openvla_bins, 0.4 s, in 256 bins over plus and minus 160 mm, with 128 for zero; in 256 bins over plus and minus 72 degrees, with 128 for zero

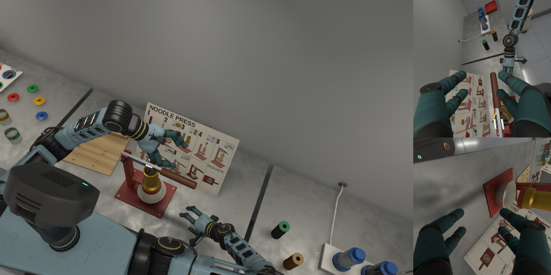R -66 323 1208, -61 -6 79, -42 -82 -39, 59, tips 19 -38 131, 19 38 131, -19 38 131, -19 -38 131. L -100 50 952, 63 48 60, -47 86 -20, 52, tips 19 34 131, 19 -34 131, -19 -34 131, -19 35 132. Base. Camera 1281, 13 -55 -82

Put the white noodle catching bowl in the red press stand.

132 128 127 128 127 126 137 128 128 128 128 128 128 128 128 128 128 128 128 128 128 128 128 128 128 121 128 128 128 128 128 128 128 128 128 128 128 128 128 128 128
